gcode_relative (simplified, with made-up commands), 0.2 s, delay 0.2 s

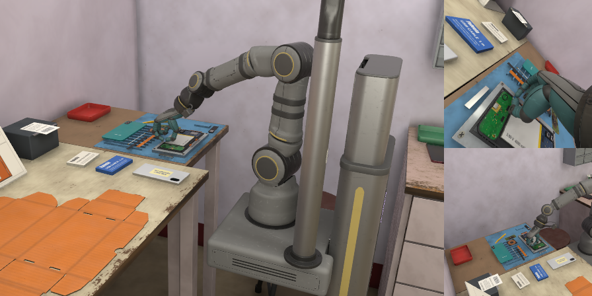R 423 -74 22, 3 3 -100, 100 2 3, 0, tips 14 30 91, 15 46 92, 6 37 60. Base. Camera -214 1134 581, 32 -86 -39, -93 -36 3

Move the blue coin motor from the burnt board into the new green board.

G91 G1 X-2.5 Y5.7 Z-2.1
